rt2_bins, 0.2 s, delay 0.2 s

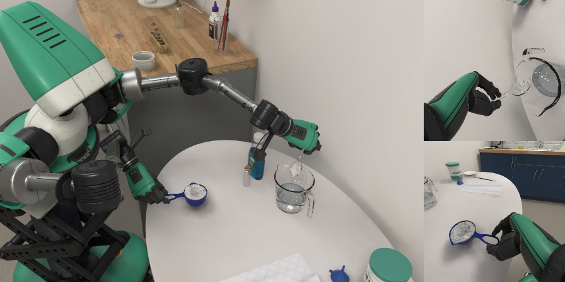R 393 51 803, 44 36 -82, 63 -78 -1, 12, tips 15 28 124, 15 65 125, 7 44 67, -10 41 60, -21 40 54. L 747 271 938, 1 66 -75, -100 4 2, 4, tips 15 -36 125, 24 -53 126, 7 -56 125, -10 -42 59, -22 -40 54. Camera 848 -708 1687, -30 74 -61, 92 38 1

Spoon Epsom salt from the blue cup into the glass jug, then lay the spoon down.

0 128 128 128 128 128 128 255 128 128 128 128 128 128 128 128 128 128 128 128 128 128 128 127 122 130 153 124 128 255 128 128 128 128 128 128 128 128 128 128 128 128 128 128 128
